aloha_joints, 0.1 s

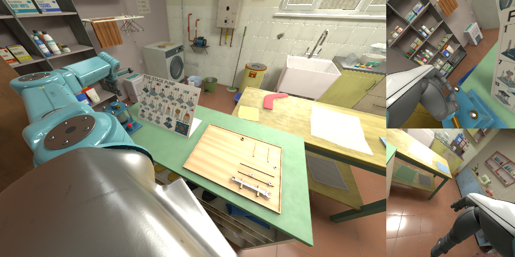R joints 94 102 -82 129 -110 69 -135, 371 -450 1142, 0 0 -100, 97 -24 0, 96, tips 15 -12 123, 21 106 124, 4 106 125. L joints 100 109 -98 66 56 -71 68, 145 848 1076, 0 -1 -100, 24 -97 1, 3, tips 17 -33 107, 18 -57 108, 6 -45 63. Torso joints 400. Base. Head 53 45. Camera 89 65 1459, 43 57 -70, 80 -60 0
[1.737, 1.906, -1.715, 1.153, 0.977, -1.233, 1.178, 0.03, 0.017, -0.033, 0.107, 0.018, -0.057, 0.108, 0.006, -0.045, 0.063, 1.636, 1.779, -1.426, 2.255, -1.921, 1.210, -2.357, 1.00, 0.015, -0.012, 0.123, 0.021, 0.106, 0.124, 0.004, 0.106, 0.125, 0.400, 0.000, 0.000, 0.000, 0.922, 0.779]

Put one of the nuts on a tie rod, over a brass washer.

[1.743, 1.793, -1.813, 0.874, 1.065, -1.134, 1.140, 0.01, 0.017, -0.039, 0.104, 0.019, -0.051, 0.105, 0.006, -0.045, 0.063, 1.636, 1.779, -1.426, 2.255, -1.921, 1.210, -2.358, 1.00, 0.015, -0.012, 0.123, 0.021, 0.106, 0.124, 0.004, 0.106, 0.125, 0.400, 0.000, 0.000, 0.000, 0.922, 0.779]
